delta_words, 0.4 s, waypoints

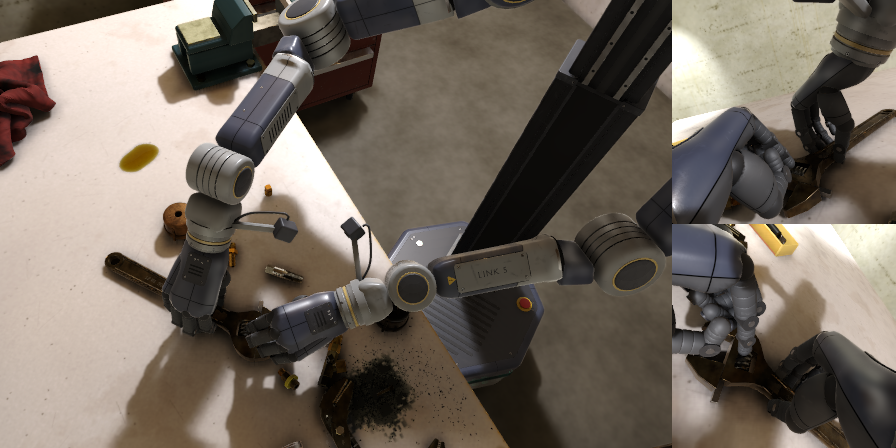R -126 758 284, 0 100 -1, -32 -1 -95, 20, tips 14 26 124, 21 62 126, 4 60 125, -12 58 121, -28 57 109. L -61 738 257, -68 73 6, 63 54 56, 0, tips 21 -44 80, 17 -49 125, 6 -44 75, -10 -40 66, -23 -39 59. Camera 773, 7 86 51, 100 -8 0

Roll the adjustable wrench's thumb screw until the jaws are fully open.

R down 3 away 1 tipaway 0 close 15t505538484i499479492m500491496r500497499 L right 4 down 1 away 1 tipaway 0t500499501i500502499l500500500
